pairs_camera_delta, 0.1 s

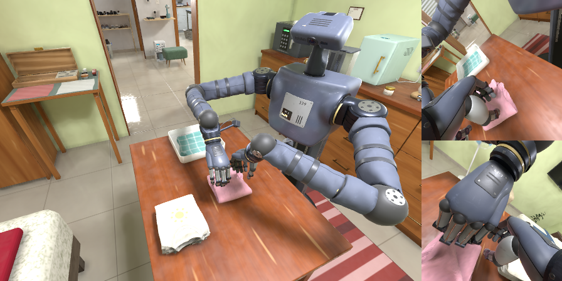R 43 139 756, 3 84 54, 30 51 -81, 24, tips 15 27 124, 21 66 125, 4 67 126, -12 67 121, -28 69 109. L 136 121 778, 2 84 55, 31 51 -80, 24, tips 15 -27 124, 21 -67 126, 4 -66 126, -13 -67 122, -28 -69 109. Base. Camera 679, 0 -80 -60

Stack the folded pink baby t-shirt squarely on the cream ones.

R: position x=+2 y=+4 z=-5 rotation rx=+0.7 ry=-0.3 rz=+0.4 grip=+1 thumb thumb_x=+0 thumb_y=-1 thumb_z=+0 index index_x=+0 index_y=+1 index_z=+1 middle middle_x=+0 middle_y=+1 middle_z=+0 little little_x=+0 little_y=-1 little_z=+0 | L: position x=+1 y=+5 z=-5 rotation rx=+0.9 ry=-0.3 rz=+0.3 grip=-1 thumb thumb_x=+0 thumb_y=+0 thumb_z=+0 index index_x=+0 index_y=+0 index_z=+0 middle middle_x=+0 middle_y=+0 middle_z=+0 ring ring_x=+0 ring_y=+1 ring_z=+0 little little_x=+0 little_y=+0 little_z=+0 | base forward=+0 left=+0 turn_left=+0.0
